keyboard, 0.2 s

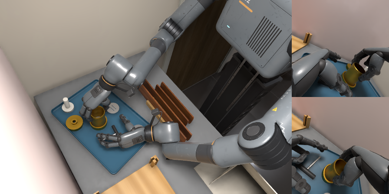R -100 748 422, 1 100 0, -82 1 -57, 48, tips 16 13 123, 26 78 125, 6 77 124, -13 42 57. L -41 766 375, -72 37 58, 62 -1 78, 96, tips 17 13 122, 29 -106 123, 6 -107 125, -13 -40 67. Base. Camera 832, 10 82 56, 99 -12 0

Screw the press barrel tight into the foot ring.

R> e18 j1 x14
